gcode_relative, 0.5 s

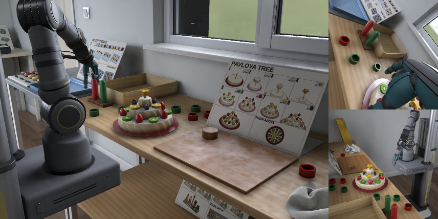R 329 314 199, 1 0 -100, 86 51 1, 61, tips 12 -11 103, 13 89 104, 6 37 62. Base. Camera -300 -832 515, 63 71 -32, 75 -66 -1

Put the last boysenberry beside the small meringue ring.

G91 G1 X-32.0 Y13.3 Z15.5 A0.0 B0.0 C0.0 S60.6
